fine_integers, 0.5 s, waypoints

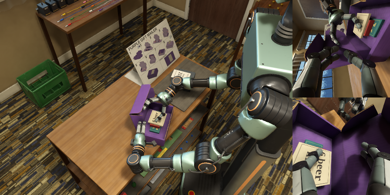R 494 -17 919, 48 80 -37, 67 -6 74, 98, tips 0 -57 145, 12 57 147, -12 59 147. L 509 101 967, 16 -97 -19, -3 19 -98, 10, tips 0 15 145, 12 -14 146, -12 -11 145. Base. Camera 306 751 2010, 17 -62 -77, -96 -27 0
49435,-1718,91949,-14305,-21141,-17242,9785,0,-5713,14518,1152,5707,14679,-1151,5857,14673,50856,10110,96718,-1970,23388,-19295,1015,0,1470,14544,1152,-1393,14648,-1151,-1117,14536,0,0,0

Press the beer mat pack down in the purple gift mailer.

48971,-1882,90705,-14299,-21368,-17073,12555,0,-8630,13615,1151,5744,14674,-1152,5797,14647,54630,6590,96591,-2005,22822,-19825,1265,0,1493,14552,1152,-1401,14665,-1152,-1552,14710,0,9,-2
